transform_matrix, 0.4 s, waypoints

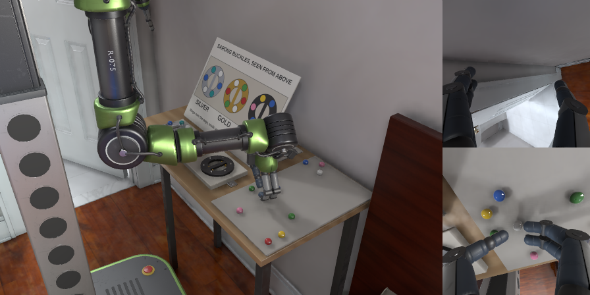R 400 -237 28, 0 0 -100, -15 -99 0, 22, tips 0 -20 129, 12 19 131, -12 19 131. L 452 762 259, 41 63 -66, -16 -66 -73, 126, tips 0 75 145, 12 -74 147, -12 -74 147. Base. Camera -102 -991 749, 38 75 -54, 89 -45 -1
right matrix: 0.989 -0.150 -0.004 0.400 -0.150 -0.989 0.000 -0.237 -0.004 0.001 -1.000 0.028; gripper: 0.022; thumb: 0.000 -0.020 0.129; index: 0.012 0.019 0.131; middle: -0.012 0.019 0.131
left matrix: 0.895 -0.162 0.415 0.452 -0.410 -0.664 0.626 0.762 0.174 -0.730 -0.661 0.259; gripper: 0.126; thumb: 0.000 0.075 0.145; index: 0.012 -0.074 0.147; middle: -0.012 -0.074 0.147
base: 0.000 0.000 0.000

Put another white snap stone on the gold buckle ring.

right matrix: 0.989 -0.150 -0.004 0.400 -0.150 -0.989 0.000 -0.238 -0.004 0.001 -1.000 0.010; gripper: 0.017; thumb: 0.000 -0.016 0.129; index: 0.012 0.014 0.131; middle: -0.012 0.015 0.131
left matrix: 0.895 -0.162 0.415 0.451 -0.410 -0.663 0.627 0.762 0.174 -0.731 -0.660 0.259
